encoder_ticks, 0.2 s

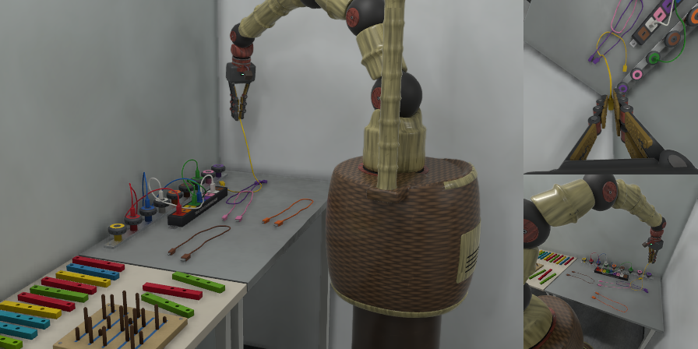R joints 24 31 31 55 -3 52 14, 736 -320 252, 15 -11 -98, 59 81 0, 11. Torso joints 294. Base. Camera -620 1695 734, 51 -81 -28, -85 -53 0
2318,2402,2403,2676,2018,2638,2206,11,294,0,0,2048

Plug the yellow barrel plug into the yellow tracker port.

2319,2407,2358,2643,2020,2711,2202,0,294,0,0,2048
